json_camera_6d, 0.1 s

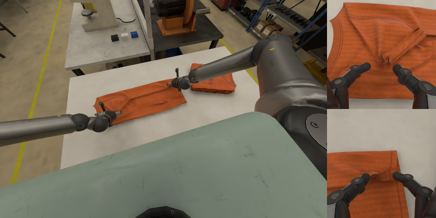R 80 -207 859, -19 -24 95, 96 -26 13, 41, tips 0 -30 145, 23 103 129, 0 28 146, -23 103 129. L -341 29 739, -17 -18 97, 96 -27 12, 40, tips 0 30 145, 23 -102 129, 0 -28 147, -23 -101 131. Base. Camera 740, 0 -44 -90
{"right": {"position": [0.080, -0.207, 0.859], "rotation": [-0.215, -0.935, -0.282, 0.957, -0.259, 0.128], "gripper": 0.041, "thumb": [0.000, -0.030, 0.145], "index": [0.023, 0.103, 0.129], "middle": [0.000, 0.028, 0.146], "ring": [-0.023, 0.103, 0.129]}, "left": {"position": [-0.341, 0.029, 0.739], "rotation": [-0.240, -0.946, -0.219, 0.955, -0.270, 0.121], "gripper": 0.040, "thumb": [0.000, 0.030, 0.145], "index": [0.023, -0.102, 0.129], "middle": [0.000, -0.028, 0.147], "ring": [-0.023, -0.101, 0.131]}, "base": [0.000, 0.000, 0.000]}

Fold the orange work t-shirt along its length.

{"right": {"position": [0.081, -0.209, 0.842], "rotation": [-0.225, -0.947, -0.229, 0.958, -0.258, 0.128], "gripper": 0.041, "thumb": [0.000, -0.031, 0.144], "index": [0.023, 0.102, 0.130], "middle": [0.000, 0.028, 0.146], "ring": [-0.023, 0.103, 0.129]}, "left": {"position": [-0.340, 0.028, 0.724], "rotation": [-0.245, -0.953, -0.179, 0.955, -0.268, 0.124], "gripper": 0.041, "thumb": [0.000, 0.030, 0.145], "index": [0.023, -0.102, 0.129], "middle": [0.000, -0.028, 0.147], "ring": [-0.023, -0.103, 0.129]}, "base": [0.000, 0.000, 0.000]}
